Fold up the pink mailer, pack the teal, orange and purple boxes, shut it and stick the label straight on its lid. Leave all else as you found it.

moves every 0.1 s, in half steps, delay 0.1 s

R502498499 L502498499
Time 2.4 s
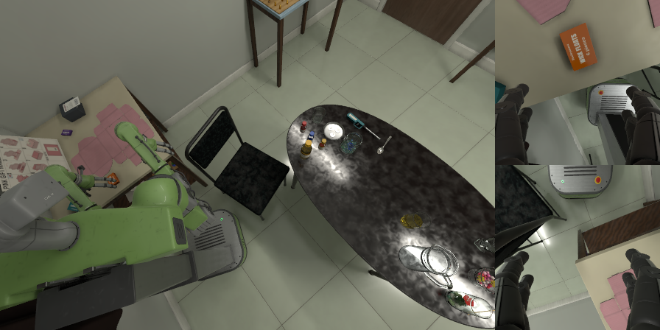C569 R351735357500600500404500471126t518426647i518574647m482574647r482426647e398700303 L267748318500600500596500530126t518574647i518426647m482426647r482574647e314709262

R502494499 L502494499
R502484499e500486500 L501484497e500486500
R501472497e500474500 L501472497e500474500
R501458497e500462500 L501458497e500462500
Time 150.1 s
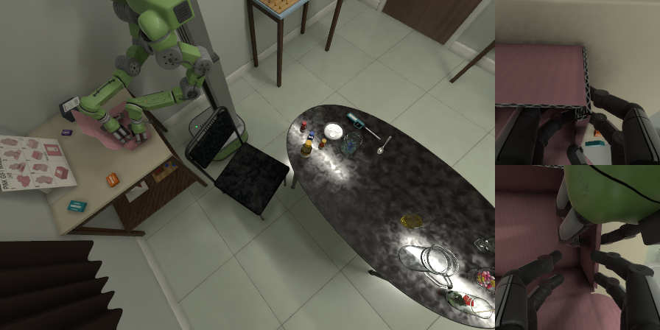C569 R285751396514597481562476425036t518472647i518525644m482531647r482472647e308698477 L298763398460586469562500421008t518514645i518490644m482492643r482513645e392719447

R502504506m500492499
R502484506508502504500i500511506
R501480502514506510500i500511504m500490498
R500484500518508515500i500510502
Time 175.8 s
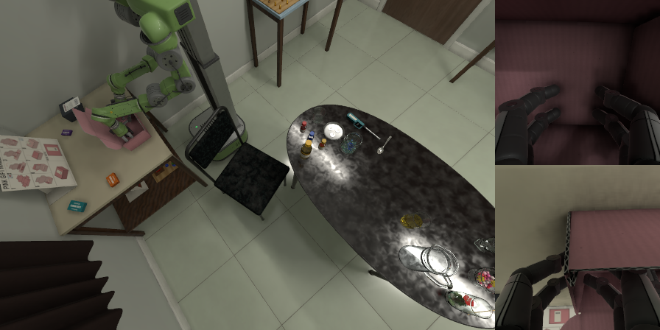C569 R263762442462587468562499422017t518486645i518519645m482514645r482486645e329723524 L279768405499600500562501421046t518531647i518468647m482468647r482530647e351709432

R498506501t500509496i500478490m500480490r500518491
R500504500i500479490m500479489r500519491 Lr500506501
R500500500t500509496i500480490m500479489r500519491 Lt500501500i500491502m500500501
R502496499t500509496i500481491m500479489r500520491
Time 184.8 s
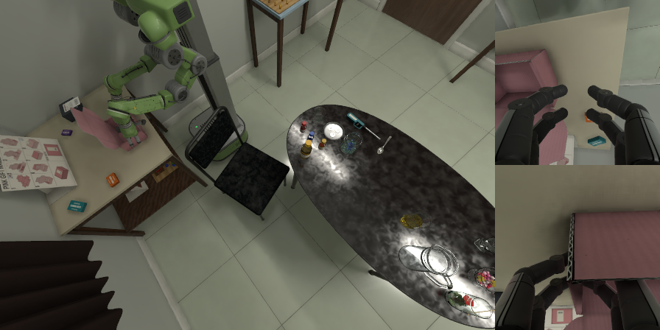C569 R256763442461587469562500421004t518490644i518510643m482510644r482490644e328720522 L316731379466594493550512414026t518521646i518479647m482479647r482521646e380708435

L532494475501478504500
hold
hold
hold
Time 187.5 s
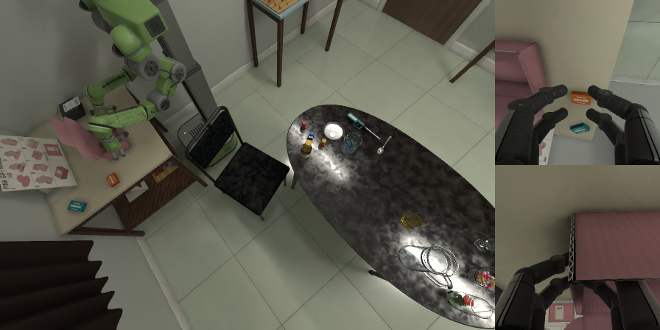C569 R231763427461587469562500422003t518491643i518510643m482509643r482491643e301720507 L295730360465593489561514422026t518521646i518479647m482479647r482521646e357708421

hold
hold
hold
Re500498500 L486506509496522495500t500499500i500501500m500501500r500499500e487508485
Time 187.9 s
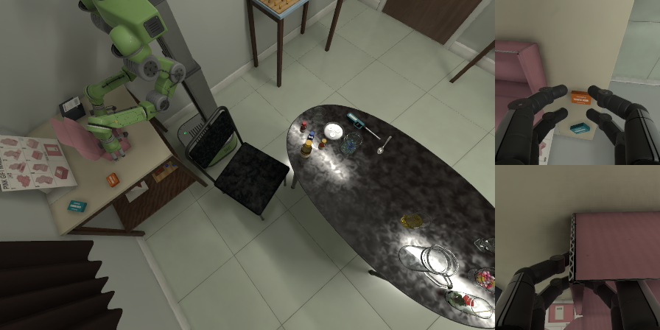C569 R230763427461587469562500422003t518491643i518510643m482509643r482491643e301720507 L295730360465593489561514422026t518521646i518479647m482479647r482521646e357708421

Re500496500 L469514515494544489500t500495500i500505500m500505500r500495500e475516475
L460516518494554487500e468510473
L460514520494554487500t500495500i500505500m500505500r500495500
L463516521494554487500t500495500i500505500m500505500r500495500
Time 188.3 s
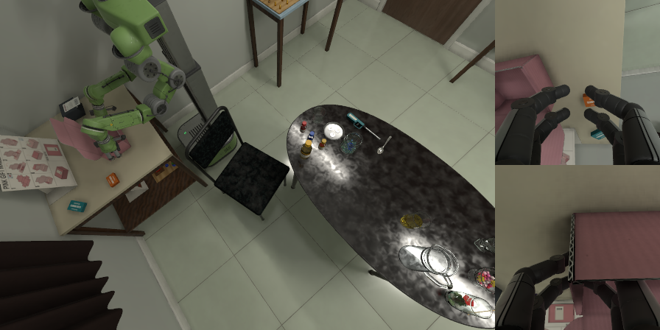C569 R230763427461587469562500422003t518491643i518510643m482509643r482491643e301720507 L289733362469595496536507407018t518517646i518482647m482483647r482517646e352710418

L465516520492554488500t500495500i500505500m500505500r500495500
L463514521492554488500t500495500i500505500m500505500r500495500
L463514521494554487500t500495500i500505500m500506500r500495500
L462516519494554487500t500495500i500505500m500506500r500495500e466486488
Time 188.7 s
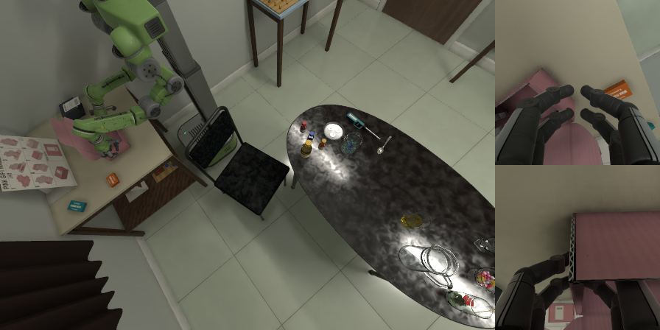C569 R230763427461587469562500422003t518491643i518510643m482509643r482491643e301720507 L281736367478598501498501400006t518511646i518488647m482488647r482512647e346709414

Re499502498 L462516519492554488500t500495500i500505500m500506500r500495500e468480492
L461516522492554490500t500496500i500505500m500505500r500495500e467482496
L461516523494554489500t500497499i500504498m500505498r500496498e465484495
L463514521494554487500t500487494i500519491m500519490r500481491
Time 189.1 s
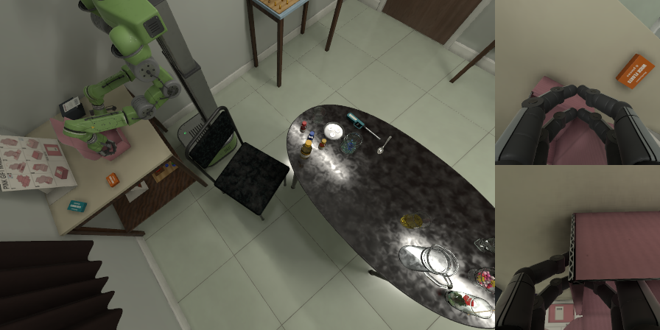C569 R230763427461587469562500422003t518491643i518510643m482509643r482491643e301720507 L273740371488599503459498409000t518506647i518492647m482493647r482507647e339706412

L463516521492554488500t500483491i500524487m500525486r500476487
L463522521492552490500t500491496i500514494m500514494r500486494
L466526518492546490500t500498499i500504498m500505498r500496498
L480526511496530493500m500504498
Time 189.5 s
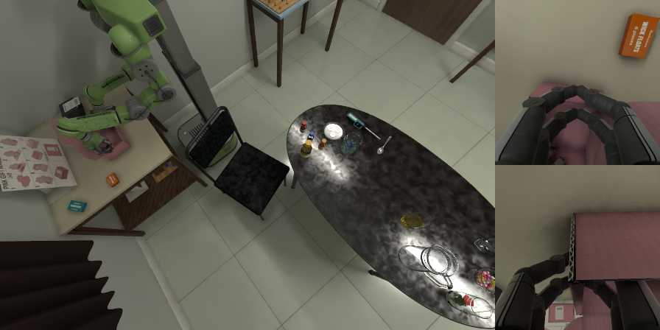C569 R230763427461587469562500422003t518491643i518510643m482509643r482491643e301719507 L266744374497600502431499428000t518504646i518494646m482495646r482506646e331705411

L496526506i500504498r500496498
L503522503t500498498r500496498
L503518501
L503518501
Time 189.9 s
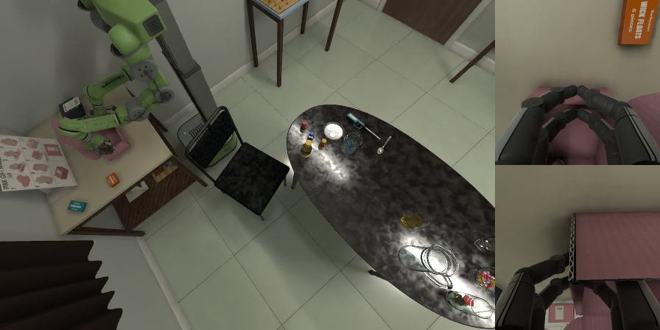C569 R230763427461587469562500422003t518491643i518510643m482509643r482491643e301719507 L263749376500600500422500438000t518506646i518493646m482494646r482507646e328708412

L502524499m500504498
L502530499
L502536499r500497499
hold
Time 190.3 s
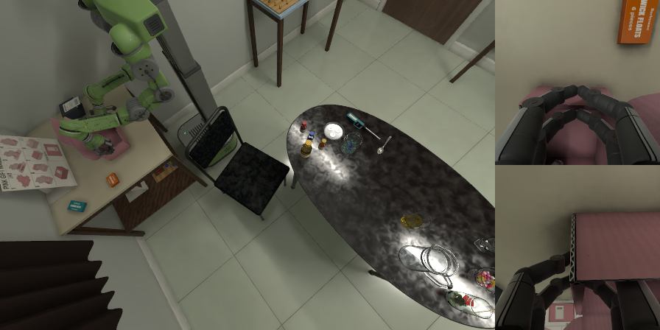C569 R231763427461586468562500422003t518491643i518510643m482509644r482491643e301719507 L263750375499600500422499438000t518506646i518493646m482493644r482505645e328709411

L505534503
hold
hold
Rt500511495i501483492m501480490r501519490 L504498501
Rt500499500i500499500m500499500r500501500 L508466497499496498500t500498499i500503499m500505501r500498501
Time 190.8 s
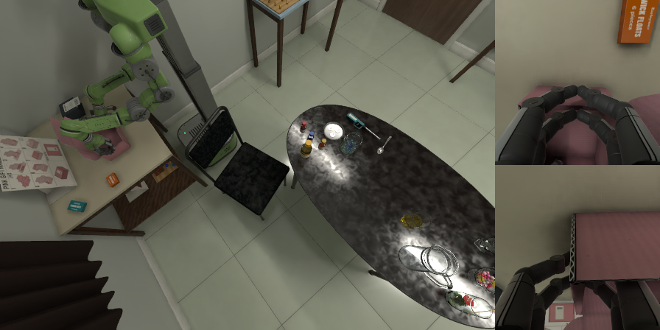C569 R231763427461586468562500422003t518491643i518510643m482509643r482491643e301719507 L263750375498600500422499438000t518506646i518493646m482493644r482506644e328709411

Ri500501500m500501500r500499500 L522450484501484510500t500503500i500498500m500498501r500503501
Rt500499500i500501500m500501500r500499500 L540448470503470522500t500514501i500487501m500487501r500513501
Rt500499500i500502500m500501500r500499500 L555458463506462530500t500520501i500481501m500480501r500519501
R505490503t500498500i500502500m500502500r500498500 L554460461508460529500i500483501m500482501r500517501
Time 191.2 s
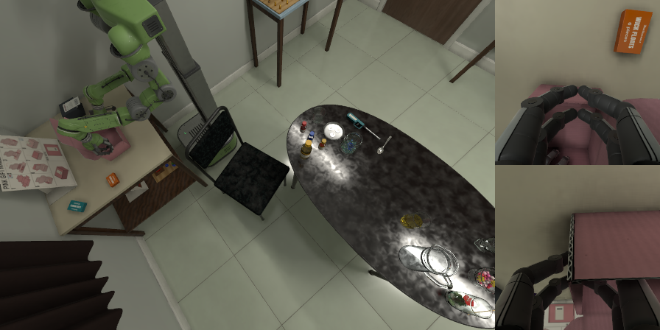C569 R230763427461587469562500422007t518488644i518512644m482512644r482488644e301719507 L267743372492600501429495430003t518510646i518491646m482491646r482510646e333707411

R509454508t500491501i500509501m500510501r500491501e499500498 L551462458508462529500i500490500m500489500e556496504
R512414511t500490502i500511502m500512502r500489502e500504500 L545462451508464529500e547496501
R511392515m500510502 L535458440513466532500r500501500
R504392520501502502500t500495501i500505502 L520454426517472532500t500499500
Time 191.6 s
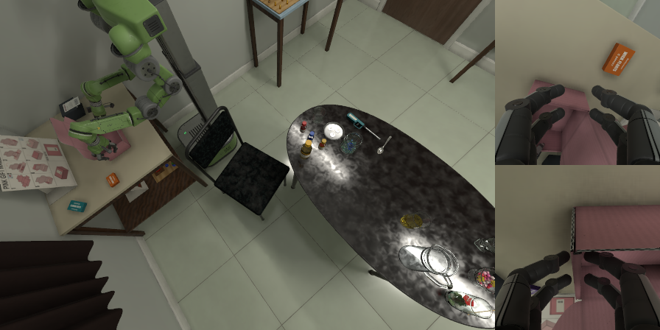C569 R232754428461586468562499422022t518481645i518519645m482519645r482481645e302719507 L277735363470595501453486413036t518527647i518474647m482474647r482526647e345707412

R486398534502504506500i500502501 L499450414518482530500
R468410551501506508500t500498501i500501501 L480456408517492526500i500501500m500501500r500499500
R458420565501508510500e496490501 L465460408517494526500
R451426567500510513500e493494498 L455464410515492525500
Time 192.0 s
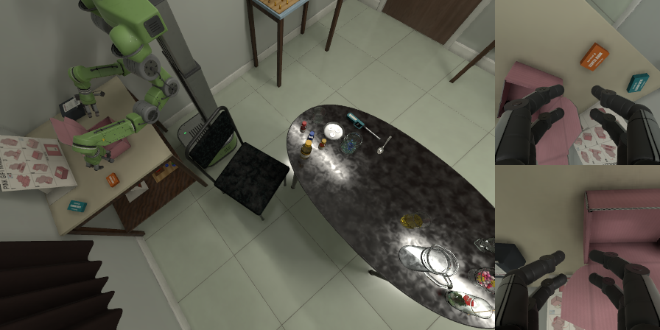C569 R229734435457585469561502420032t518476646i518524646m482524646r482477646e301714507 L276725346450586508469490406036t518526647i518474647m482473647r482526647e345703401

R439436558500514513500 L442474420510482524500
R424444544498518513500r500499501 L428486429505470521500
R408464520497520511500 L416502439500460519500
R396480499496522512500 L410508446497456518500
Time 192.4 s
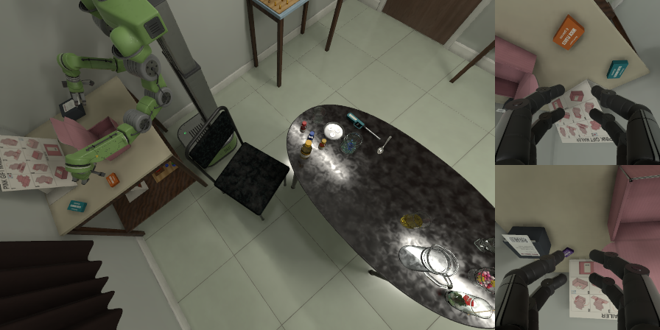C569 R216720446447581473553506415033t518475647i518524647m482524646r482476646e298713505 L264720328435576508482495402035t518526647i518475647m482474647r482526647e339698387

R392492486496522512500 L407512449497454518500
R392496479493518511500t500503500i500497500m500498500r500504500 L405514449497454516500
R396506467492508509500t500509500i500491500m500492500r500509500 L406514451497454516500
R402512459492498509500t500504499i500495499m500496499r500505499 L408512451497452518500
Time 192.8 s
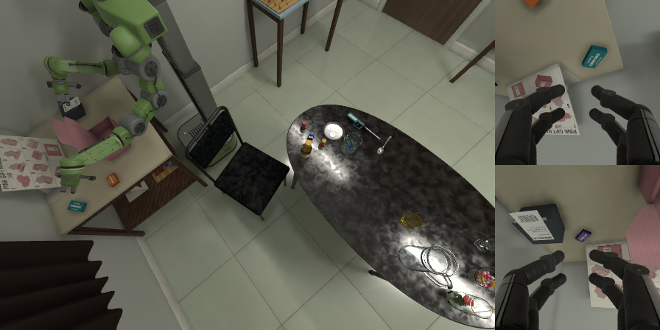C569 R194717444439576479540506408032t518476647i518524647m482524646r482476647e285711496 L245722315428568487513495401034t518526647i518475647m482474647r482526647e332701385

R406518451491490509500t500513495i500481493m500481493r500520492 L408512451497452518500
R405522449490486508500t500504500i500497500m500497500r500504500 L408510453497454516500
R407524449490486508500t500502501i500498501m500499501r500502501 L420508461496462514500
R410522450490486508500t500499502i500503503m500502503 L435506471497470511500
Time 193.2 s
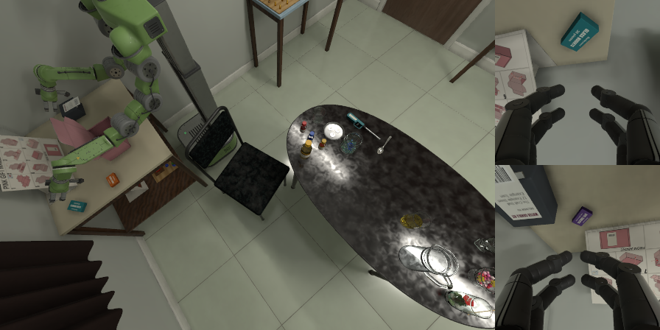C569 R173721435437572472544503410006t518487644i518510643m482511643r482491643e272710490 L227724303429560463545498411034t518526647i518475647m482474647r482526647e322699384

R422520456492488507500t500508497i500487495m500487496r500513495 L462504487497482505500
R441514467494490506500t500501501i500500501m500500501r500500501
R470506480t500504499i500494498m500495498r500506498 L500500506498498501500
R494500494497498503500t500497502i500507503m500505503r500494503
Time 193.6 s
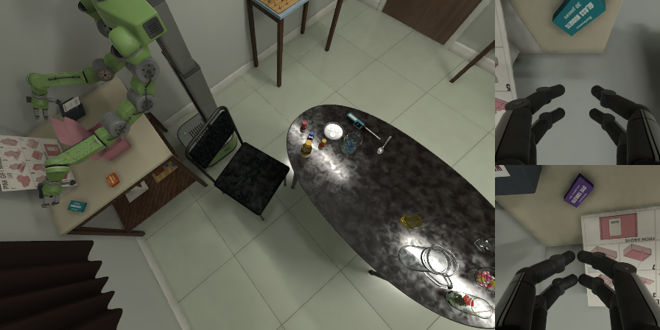C569 R156725426437568463551501414000t518490645i518506644m482508644r482493644e260707485 L218725298432556453557500418034t518526647i518475647m482474647r482526647e315695383

Rt500498501
Ri500505502m500504502e492514494
hold
Rr500499500e492508494
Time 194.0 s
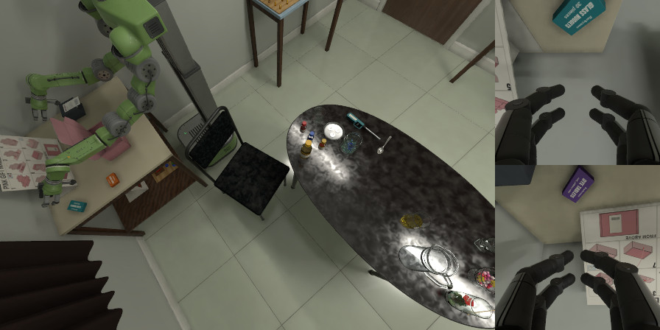C569 R155725425436567462552500414009t518488647i518512646m482512647r482488647e259707485 L218725299432556452558500418034t518526647i518475647m482474647r482526647e315696383

hold
hold
hold
hold
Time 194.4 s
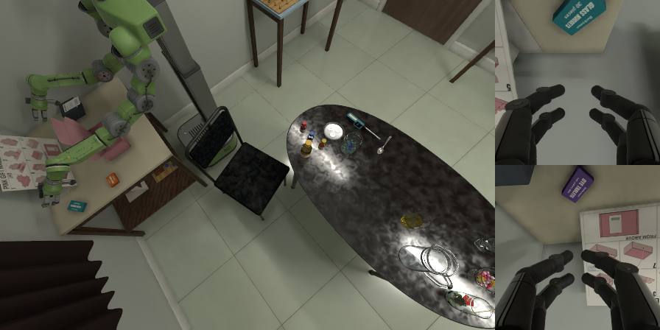C569 R155725425436567462552500414009t518487647i518513647m482513647r482487647e259708485 L218725299432556452558500418034t518526647i518475647m482474647r482526647e315696383

L503498503
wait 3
R503502501 L503502501
R501512502e495516497 L503512501e497506497
R500528500e494532496 L503528501e497522497
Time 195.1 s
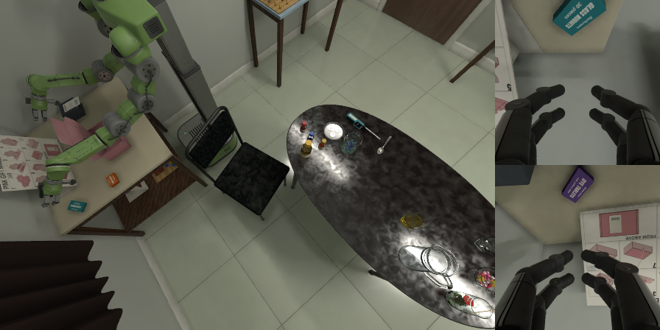C569 R155725425436567462552500414009t518487647i518513647m482513647r482487647e259708485 L218725299432556452558500418034t518526647i518475647m482474647r482526647e315696383

R500542500e495546497 L503542503e497540497
R503552501e497550499 L503552501e497548499
R503560501e500554500 L503560501e497552497
R503556501e500550500 L503554501e497548497
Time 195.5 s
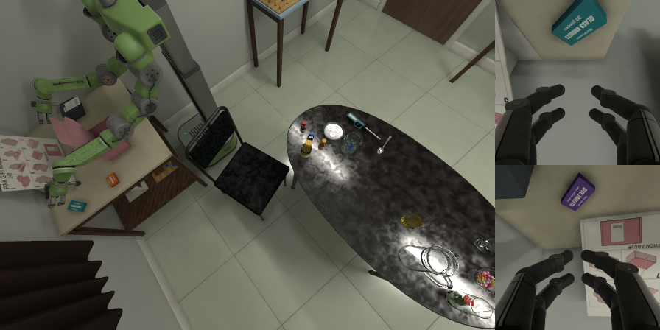C569 R155734424436567462552500414009t518487647i518513647m482513647r482487647e259717485 L218734299432556452558500418034t518526647i518475647m482474647r482526647e315704384

R503544501e497544499 L503542503e497542497
R503538501e497542499 L503538503e497540497
R503540501e497542497 L503540501e497540497
R501542502e497542497 L501542502e497540497
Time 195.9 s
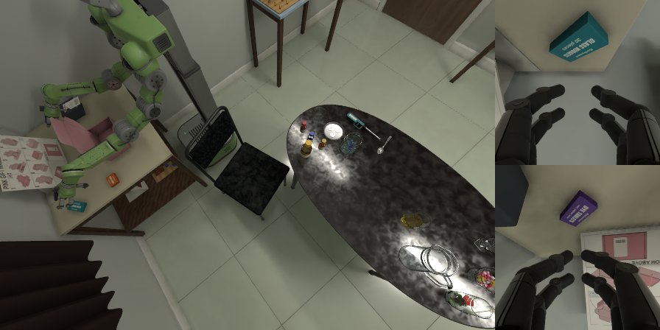C569 R155744424436567462552500414009t518487647i518513647m482513647r482487647e259727485 L218744299432556452558500418034t518526647i518475647m482474647r482526647e316714384

R501538502e495540497 L501536502e497538497
R501526502e495534497 L501526502e497536497
R503510501e495518497
hold
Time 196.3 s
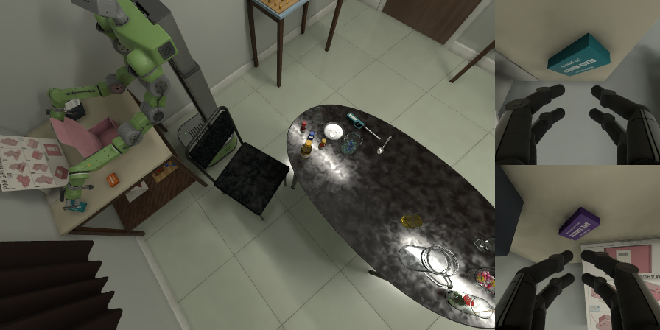C569 R155752425436567462552500414009t518487647i518513647m482513647r482487647e259735485 L218752299432556452558500418034t518526647i518475647m482474647r482526647e315722384

hold
hold
hold
R492524496 L493522498
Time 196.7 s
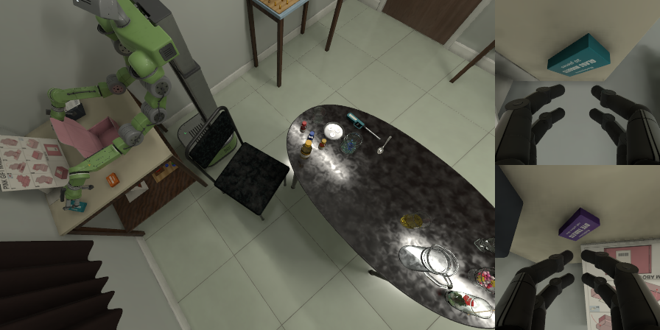C569 R155752425436567462552500414009t518487647i518513647m482513647r482487647e259736485 L218752299432556452558500418034t518526647i518475647m482474647r482526647e315723383

R486544490 L485540494
R486550490 L484544495502500499500
R491538492 L491532497
R497526499 L498522501
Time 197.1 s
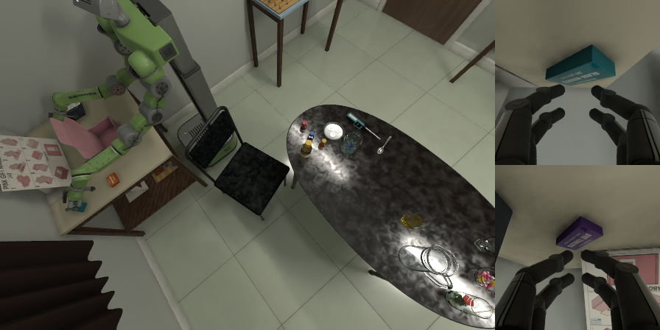C569 R153760423436567462552500414009t518487647i518513647m482513647r482487647e258737484 L215759298432556452558500418034t518526647i518475647m482474647r482526647e313722382

R504512501500500500500 L506512504500502500500
R522510508501502497500 L527510516501510497500
R537510511503506495500 L547510528504518492500i500499500
R548510511504508492500 L561510537505522490500
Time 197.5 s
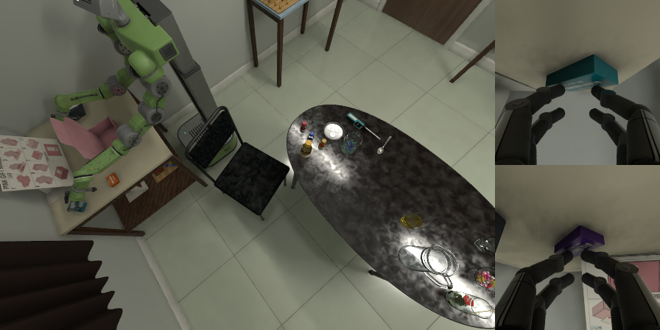C569 R153762423436567462551500414009t518487647i518512646m482513647r482487647e259738484 L216761299431556454556500417034t518526647i518475647m482474647r482526647e314723382

R553510512506508492500 L562508540505524490500
R551510513504508492500t501500500i500502501 L562508540505526490500
R551510513504508492500 L559498537506526492500
R548496511503506495500 L559496539505524490500
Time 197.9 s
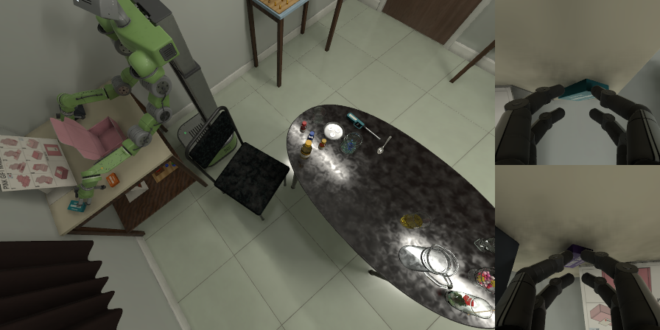C569 R163764425437571467546500411009t518487647i518513647m482513647r482487647e265741486 L228763306429562467541500409035t518526647i518474647m482474647r482526647e324731385

R547496514504506494500 L559496539503524491500
R540498512503506495500 L559498539503526491500
R530496509503506495500 L557498538503524491500
R516482505 L549498532504522492500
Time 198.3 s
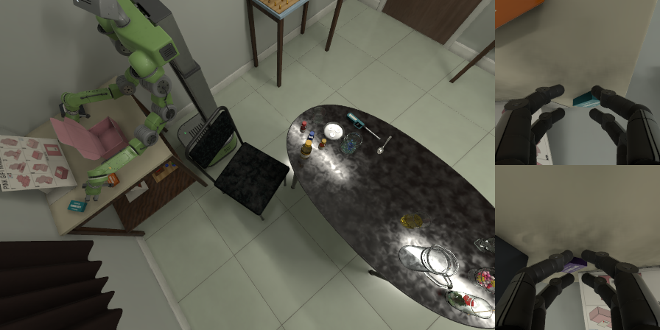C569 R172764427438573471542500409010t519487647i518513647m482513647r482487647e271743487 L239762313428567479528500404035t518526647i518474647m482474647r482526647e331733387

R507470502501498497500t500498500i500502500m500502500r500497500 L539496527502518493500
R503470503506486494500t500492500i500508500m500508500r500492500 L522480516
R503482508515472487500t500487500i500513500m500513500r500487500 L509466508501502497500t500502500i500498500m500498500r500502500
R501490508520464483500t500483500i500517500m500517500r500483500 L504468505508486491500t500508500i500492500m500492500r500508500
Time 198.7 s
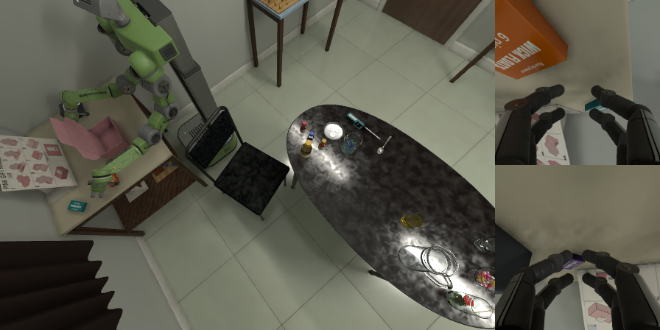C569 R175759428441576472544501410015t519485647i518515647m482515647r482485647e271740487 L248761320430571490514500401035t518526647i518474647m482474647r482526647e334734388

R501492508520462483500t500482500i500518500m500518500r500481500 L503482509511472482500t500513500i500487500m500487500r500513500
R501494508520462483500t500482500i500519500m500519500r500481500 L504490511513464477500t500516500i500483500m500483500r500517500
R503494508520464483500t500482500i500519500m500519500r500481500 L504494511513462477500t500518500i500482500m500482500r500518500
R502496506520464483500t500486500i500515500m500515500r500485500 L505496509513462477500t500518500i500481500m500481500r500519500
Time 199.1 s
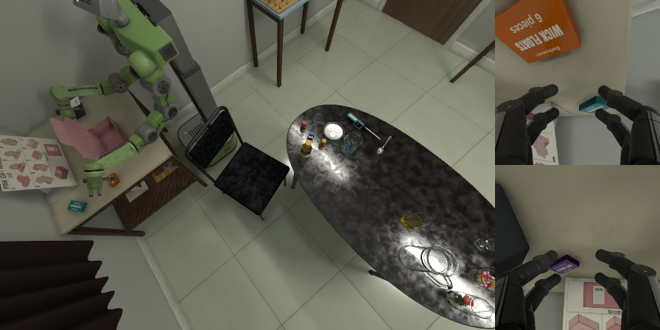C569 R176758429459586470567506426056t519463647i518535647m482535647r482465647e263733485 L249757321440578484530504405059t518538647i518463647m482463647r482537647e332730390

R504498505520464483500i500509499 L504500507513462477500t500518500i500481500m500481500r500519500
R504502505520462485500 L502502506513462477500t500516499i500483499m500483499r500517499
R502504506520464485500 L501506508513462477500
R502504506520464483500i500501500 L503506508513462477500
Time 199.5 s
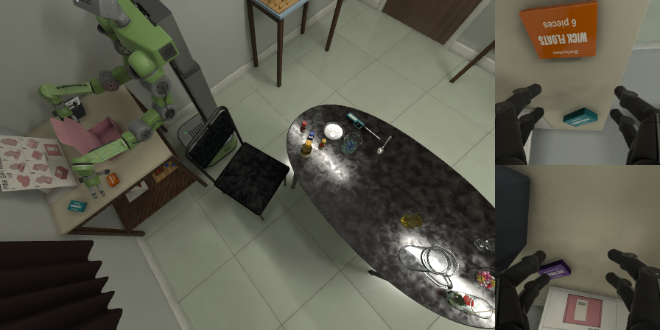C569 R176758430477594475584506447084t519450647i518549647m482549647r482450647e255725482 L250758322459589478556505417104t518560647i518440647m482441647r482559647e326724390

R504504505518464484500 L504506505513464477500t500502500m500498500
R503504503516470486500 L501504504511468482500i500499500
R503502503513476489500 L503504503508476485500
L503502503506486492500
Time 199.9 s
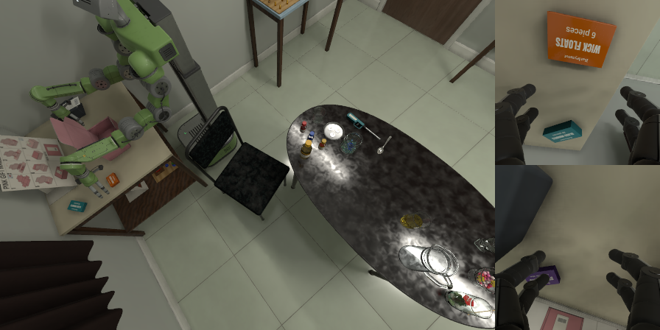C569 R177760432493598484595502470085t519449647i518551647m482550647r482450647e247716478 L251760323480595478576502435114t518566646i518435646m482435646r482565647e319715388

R503498501502496499500 L503498503t500499500
hold
R503498501500500500500
hold
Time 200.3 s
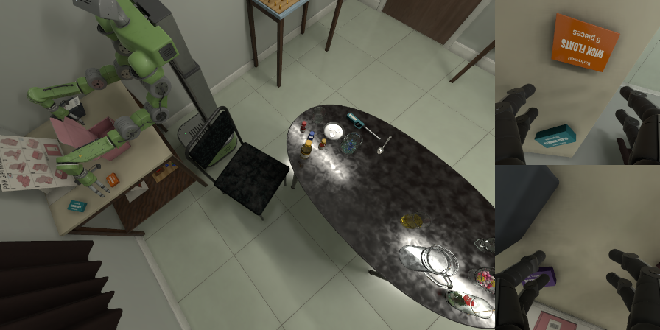C569 R177760432497599486597500476085t519449647i518551647m482550647r482450647e245714477 L251760323485597480580500440114t518565646i518435646m482435646r482565647e317713388

hold
hold
L502500499
hold
hold
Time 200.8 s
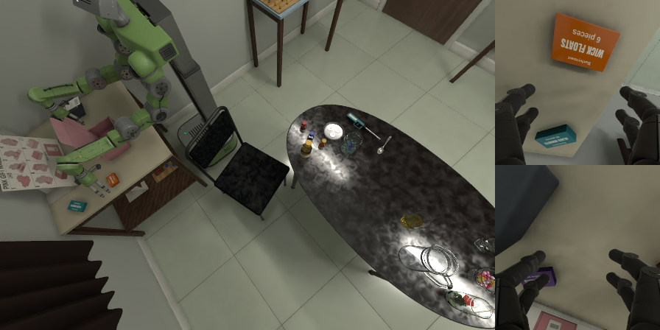C569 R177760432497599486597500476085t519449647i518551647m482550647r482450647e245714477 L251760323484597480580500440114t518565646i518435646m482435646r482565647e317713388

L501500502
hold
hold
R497496499495506504500t500506500i500494500m500496500r500505500 L491494492495502504500t500494500i500506500m500506500r500494500
R492494494491512509500t500512500i500489500m500490500r500510500 L480492485491504509500t500489500i500512500m500512500r500489500
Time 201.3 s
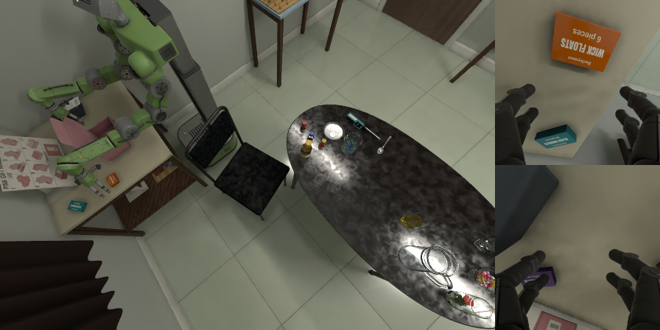C569 R177760432497599486597500476085t519449647i518551647m482550647r482450647e245714477 L251760323484597480580500440114t518565646i518435646m482435646r482565647e316713387

R487492494489514512500t500512500i500488500m500489500r500511500 L475490481489506510500t500489500i500512500m500513500r500488500
R487492494489514510500i500488500m500489500r500511500 L475492481489506510500t500492500i500512500m500513500r500488500
R488492496489516510500t500505500i500488500m500488500r500512500 L475490481489506512500t500495500i500512500m500513500r500488500
R489494493489516510500t500508500i500488500m500488500r500512500 L475492483489506512500t500496500i500512500m500513500r500488500
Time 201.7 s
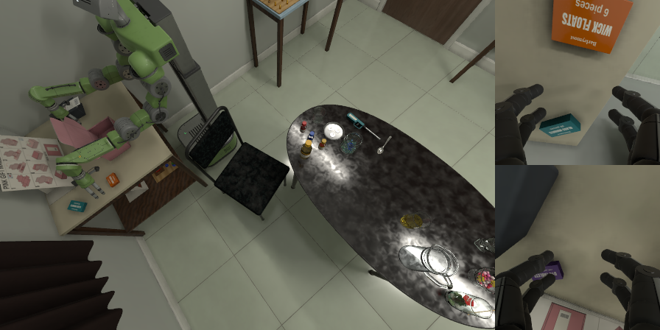C569 R174759430489597480594504467061t519461647i518539647m482540647r482460647e247717479 L245759319478594474578501437090t518553647i518447646m482448646r482552646e315714387

R489492493489514510500t500512500i500488500m500487500r500512500 L475490481489506512500t500495500i500512500m500512500r500488500
R489492493489514510500t500513500i500488500m500487500r500513500 L475494483489506510500t500492500i500512500m500512500r500488500
R489492493489514512500t500513500i500488500m500487500r500513500 L475492481489504510500t500491500i500512500m500512500r500488500
R489494493489514512500t500513500i500488500m500488500r500513500 L475494483489506512500t500491500i500512500m500512500r500488500
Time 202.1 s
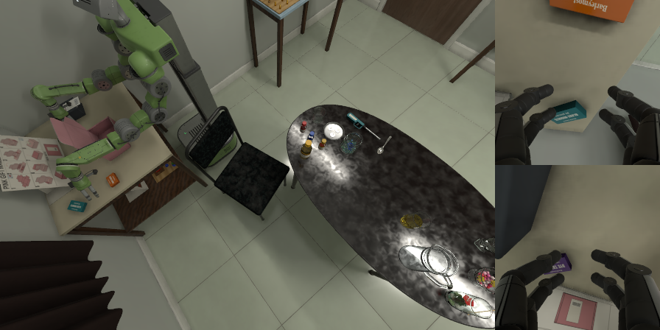C569 R171758428479594474590508456036t519473647i518525647m482525647r482474647e249721480 L239757314469590468575502433069t518547647i518461646m482463646r482538647e315715386

R487494494489516510500t500506499i500494499m500493499r500506499 L477496482489506512500t500490500i500506500m500505500r500495500
R487496494489516510500t500506499i500495499m500495499r500505499 L478496484489506512500t500488500i500505500m500505500r500495500
R488496496489514510500t500507497i500491496m500490496r500510496 L478496484489506512500t500488500i500504500r500496500
R488496496489514510500t500502500i500499500m500499500r500502500 L478496484489506510500t500497500i500507499m500507499r500493499
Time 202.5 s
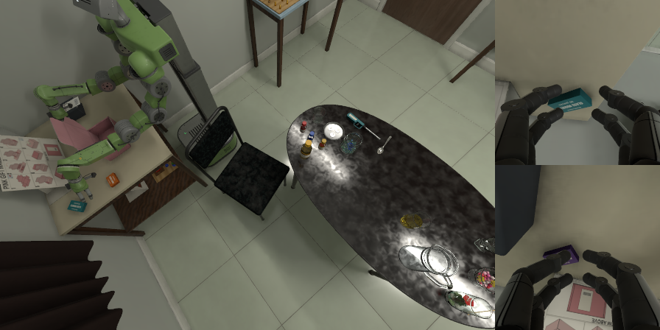C569 R168757427470591470584510447015t519484647i518515646m482515647r482485647e252725481 L234757311462585464572503431049t518536647i518471647m482472646r482529647e314717385

R485496494488516508500t500503499i500495499m500494498r500506498 L478498484489506510500t500488496i500522493m500521493r500478493
R485500494488516508500t500508496i500488495m500487494r500512494 L478498484489506512500t500499500i500501500m500501500r500499500
R485500494488514508500t500499501i500502501m500503501r500497501 L480502485489506512500t500489498i500511497m500510497r500489497
R486500496488514508500 L480500485489506512500t500502502i500489503m500488503r500511503
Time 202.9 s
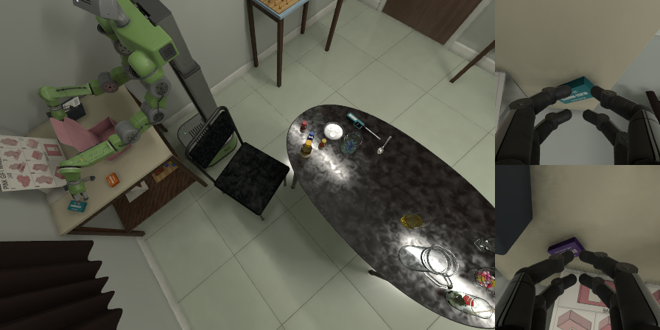C569 R164756425460585467576511436001t519490645i518508644m482507644r482493644e253728482 L228756307453578459568503427021t518523645i518486643m482486643r482514643e314719385

R484500497486514509500 L478500486489506512500i500492502
R482502497486516509500 L478500486489506510500
R482504497486516509500 L478500486489506510500m500496501
R482504496488514508500 L478500486491506511500
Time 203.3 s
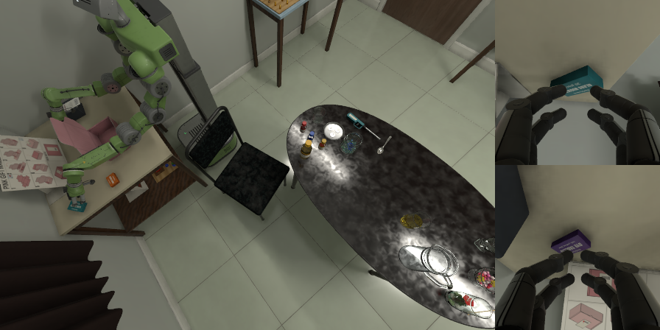C569 R160757424452580464569508428009t519487646i518512646m482513646r482488646e255731483 L223757303446572456565502424032t518525647i518476646m482476646r482524646e313721384

R482506496488514508500 L480502485491506511500
R482502496486514509500 L480502485489506510500
R482504497485516507500 L480502485489506510500
R483504499485516507500 L480498485489506512500
